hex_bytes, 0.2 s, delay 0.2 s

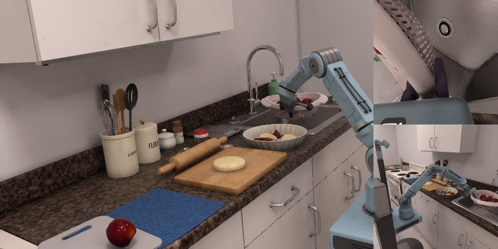R 438 492 1976, 20 75 63, -24 66 -71, 22. Base. Camera 1448, -3 24 97, 99 11 0

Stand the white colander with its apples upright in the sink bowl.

81B8669F4800817811FFF800800800
